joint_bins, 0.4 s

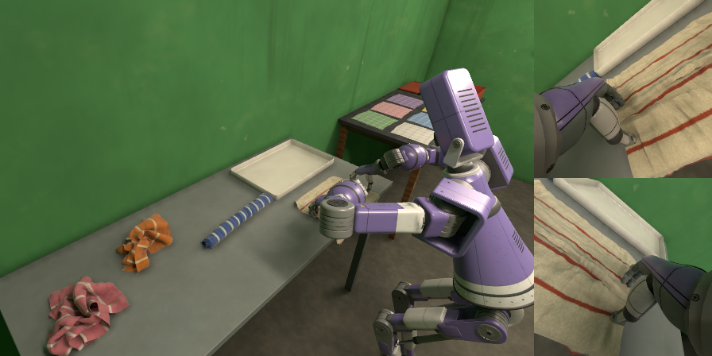R joints 79 57 -61 134 33 -85 68, 462 -166 855, 2 0 -100, 100 1 2, 62, tips 15 8 124, 21 86 125, 4 86 125, -13 86 122. L joints 124 51 -111 132 39 -73 94, 469 136 856, 2 0 -100, -100 -1 -2, 62, tips 15 -8 124, 21 -85 125, 4 -85 125, -13 -86 122. Torso joints 369. Base. Camera 20 1061 1702, 53 -64 -56, -75 -66 5

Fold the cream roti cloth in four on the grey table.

127 128 128 127 127 129 128 171 128 127 128 128 129 128 128 128 128 128 129 128 127 128 128 129 124 127 130 126 128 125 128 128 132 128 128 132 128 128 134 128 128 128 128 128
